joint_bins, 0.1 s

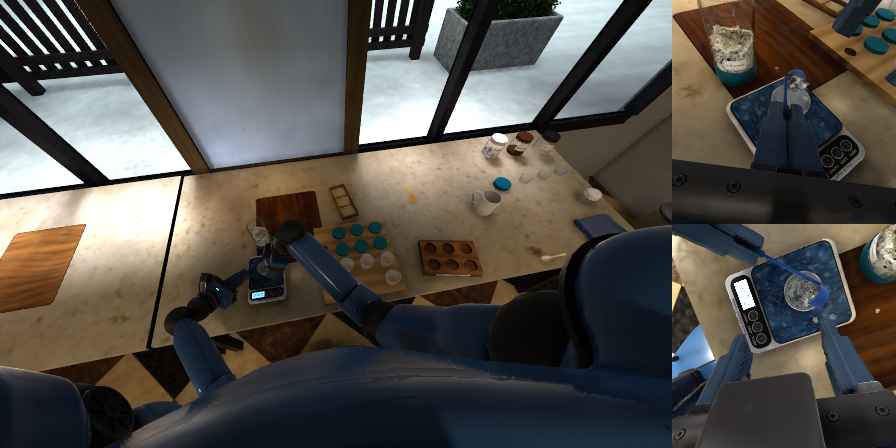R joints -36 15 87 17 -83 -43, 460 138 159, 8 42 -91, 98 -18 0, 66. L joints 35 -11 92 64 -74 86, 455 244 123, 66 -59 -46, -68 -74 -4, 6. Torso joints 770. Base. Head -10 57. Camera 98 -13 922, 53 -10 -84, -18 -98 0

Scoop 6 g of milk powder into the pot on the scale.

128 127 129 128 128 128 179 123 125 143 115 131 143 0 128 128 128 128 128 128
